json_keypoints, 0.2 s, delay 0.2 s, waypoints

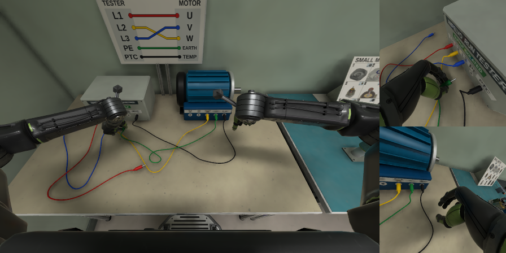R 455 -194 143, 5 6 -100, 78 -62 0, 21, tips 15 28 124, 24 65 125, 6 65 125, -10 40 66, -21 39 60. L 507 324 62, 33 -17 -93, 0 -98 18, 8, tips 16 -34 124, 24 -57 125, 7 -57 125, -10 -43 56, -22 -42 51. Base. Head 0 52. Camera 99 1 584, 62 0 -79, 0 -100 0
{"right": {"points": [449.8, -201.4, 262.6, 439.1, -181.3, 142.9, 471.4, -207.0, 142.9], "thumb": [14.8, 28.4, 124.2], "index": [23.5, 64.5, 125.4], "middle": [6.3, 64.8, 125.3], "ring": [-9.8, 40.2, 65.9], "little": [-21.4, 38.7, 59.7]}, "left": {"points": [467.1, 344.5, 173.8, 506.7, 310.4, 64.9, 506.7, 338.0, 59.8], "thumb": [15.6, -34.1, 123.8], "index": [23.6, -56.9, 125.2], "middle": [6.8, -57.3, 124.6], "ring": [-9.9, -43.1, 55.9], "little": [-22.0, -42.0, 51.2]}, "base": [0.0, 0.0, 0.000], "head": [0.001, 0.901]}

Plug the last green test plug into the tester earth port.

{"right": {"points": [449.9, -201.2, 262.4, 439.5, -181.1, 142.8, 471.5, -207.2, 142.7], "thumb": [15.0, 28.4, 124.2], "index": [23.1, 64.8, 125.4], "middle": [4.9, 64.7, 125.3], "ring": [-9.9, 40.2, 65.7], "little": [-21.0, 39.2, 59.4]}, "left": {"points": [500.7, 344.8, 176.2, 525.1, 314.2, 62.3, 524.9, 333.9, 58.8], "thumb": [17.2, -53.0, 117.1], "index": [22.3, -47.2, 121.4], "middle": [5.9, -47.9, 120.0], "ring": [-10.0, -43.3, 55.6], "little": [-21.3, -41.1, 51.2]}, "base": [-0.2, 0.0, 0.001]}
